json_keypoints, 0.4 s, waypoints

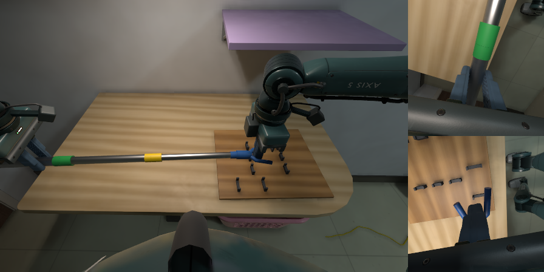R 397 -154 162, 1 -1 -100, -100 -1 0, 0. L 394 366 171, 7 3 -100, -100 -1 -7, 21. Base. Head -3 46. Camera 110 -4 527, 70 -4 -72, -5 -100 0
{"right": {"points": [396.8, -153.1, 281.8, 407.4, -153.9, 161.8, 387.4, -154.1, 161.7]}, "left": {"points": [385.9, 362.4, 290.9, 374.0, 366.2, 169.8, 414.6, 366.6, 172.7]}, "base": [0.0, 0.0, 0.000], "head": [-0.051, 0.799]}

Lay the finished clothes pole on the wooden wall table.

{"right": {"points": [390.1, -207.9, 311.3, 400.7, -206.5, 191.4, 380.7, -206.7, 191.3]}, "left": {"points": [385.7, 361.3, 291.8, 383.8, 363.4, 171.4, 404.2, 363.5, 172.8]}, "base": [0.0, -0.1, 0.000]}
